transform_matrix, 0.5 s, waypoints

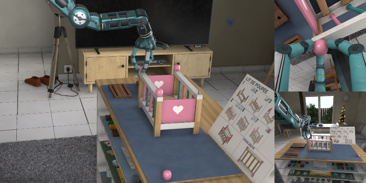R 613 -17 207, -15 -2 -99, -86 -49 14, 28, tips 0 -23 152, 21 12 152, -17 10 152. Base. Camera 63 -1745 795, 27 89 -36, 96 -28 4
matrix: 0.489 -0.860 -0.146 0.613 -0.871 -0.492 -0.022 -0.017 -0.052 0.138 -0.989 0.207; gripper: 0.028; thumb: 0.000 -0.023 0.152; index: 0.021 0.012 0.152; middle: -0.017 0.010 0.152
base: 0.000 0.000 0.000

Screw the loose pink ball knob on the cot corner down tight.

matrix: 0.988 -0.151 -0.016 0.613 -0.151 -0.988 -0.006 -0.017 -0.015 0.008 -1.000 0.205; gripper: 0.033; thumb: 0.000 -0.024 0.152; index: 0.022 0.013 0.152; middle: -0.019 0.011 0.152
